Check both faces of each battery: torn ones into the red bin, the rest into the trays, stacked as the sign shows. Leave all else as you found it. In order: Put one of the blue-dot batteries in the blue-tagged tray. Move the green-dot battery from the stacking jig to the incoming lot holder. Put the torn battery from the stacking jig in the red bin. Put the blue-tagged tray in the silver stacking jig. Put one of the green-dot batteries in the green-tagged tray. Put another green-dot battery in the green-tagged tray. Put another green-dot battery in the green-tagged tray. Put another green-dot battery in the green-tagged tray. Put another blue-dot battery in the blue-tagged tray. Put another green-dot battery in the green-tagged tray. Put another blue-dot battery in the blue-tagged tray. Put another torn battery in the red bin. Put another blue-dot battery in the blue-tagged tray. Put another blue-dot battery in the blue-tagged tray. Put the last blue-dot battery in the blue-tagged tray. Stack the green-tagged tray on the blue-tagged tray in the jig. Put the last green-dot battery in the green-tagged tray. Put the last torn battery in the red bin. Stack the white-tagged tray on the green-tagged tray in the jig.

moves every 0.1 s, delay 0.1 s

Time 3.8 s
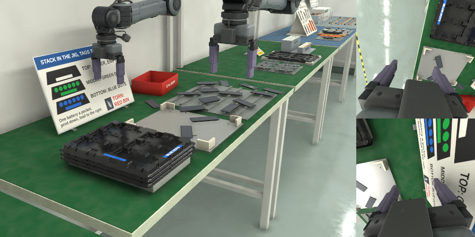C521 R440587570500600500414500552094e490525645 L537561494500600500414500551094e587515569

hold
B500504500
B500515500
B500529501
B500541502
B500551502
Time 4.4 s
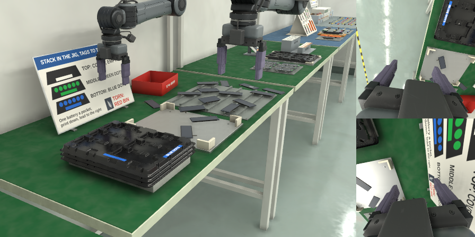C521 R447587565500600500414500551094e495525641 L544561489500600500414500551094e592515565

B500557502
B500558502
B500556502
B500550501
B500540501
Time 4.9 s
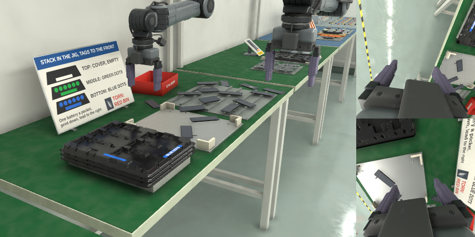C521 R475587548500600500414500551094e521525625 L573561473500600500414500550094e619515550

B500527501
B500514500
B500503498
B499499494
B498500488
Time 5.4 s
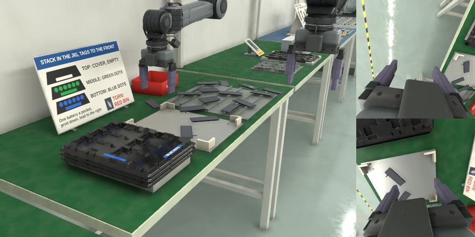C521 R484587543500600500414500551094e533525619 L581561468500600500414500551094e631515543

B498502481
B497503475
B496503469
B496503463
B496504457
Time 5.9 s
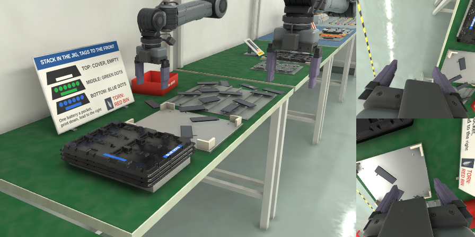C521 R478587559500600500420500560094e535525628 L566561473500600500420500560094e623515543

B495505452
B494506448
B493506443
B493506438
B493506434
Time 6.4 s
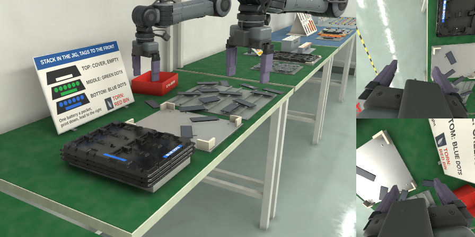C521 R471587585500600500433500574094e539525641 L542561485500600500432500573094e613515543

B493506431
B492507428
B492507425
B491508422
B491508420
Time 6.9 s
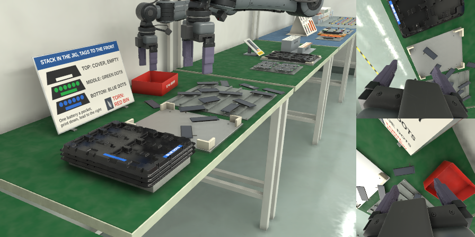C521 R471587632500600500459500591094e555525666 L508561515500600500458500591094e592515548

B491508419
B492508418
B491508418
B491508417
B491508417
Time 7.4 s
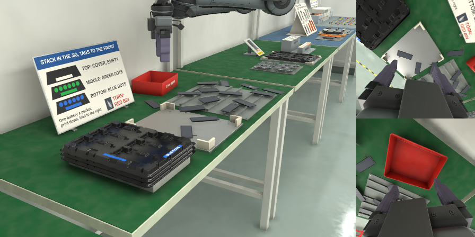C521 R485586672500600500486500599094e572525680 L487561550500600500486500599094e578515556

B491508419
B492508421
B492508422
B492507424
B492507427
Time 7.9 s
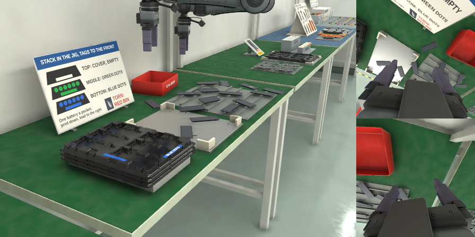C521 R514587713500600500520500598094e602525691 L475561597500600500520500598094e562515575

B492507430
B493506434
B493506438
B494506442
B494505447
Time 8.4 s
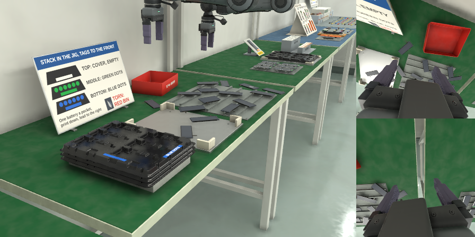C521 R545587736500600500544500590094e624525693 L477561633500600500544500590094e556515590

B495504452
B495504457
B496504463
B496503468
B497502474
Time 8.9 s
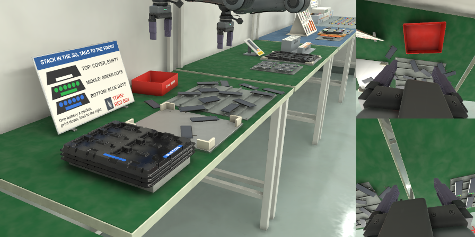C521 R566587746500600500558500582094e638525691 L483561655500600500557500582094e554515600

B498502480
B499501487
B499500493
hold
hold
